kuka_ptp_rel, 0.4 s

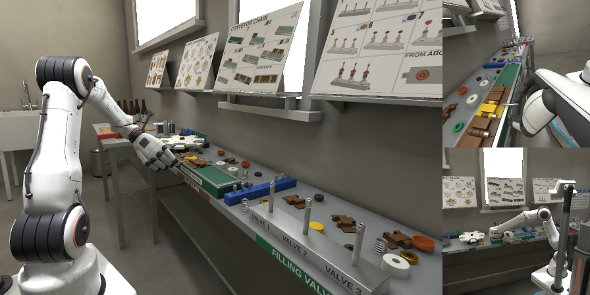R joints -47 18 102 -85 112 151, 549 184 42, 65 -27 -71, -37 -93 0, 0, tips 25 52 154, 26 79 156, 9 64 89, -14 61 80, -31 59 73. Torso joints 267. Base. Camera -39 -573 364, 72 64 -25, 67 -75 1

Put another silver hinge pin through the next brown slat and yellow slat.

PTP_REL {A1 0.35, A2 0.25, A3 -0.53, A4 -0.16, A5 -0.05, A6 -0.39}
GRIP(0.4)
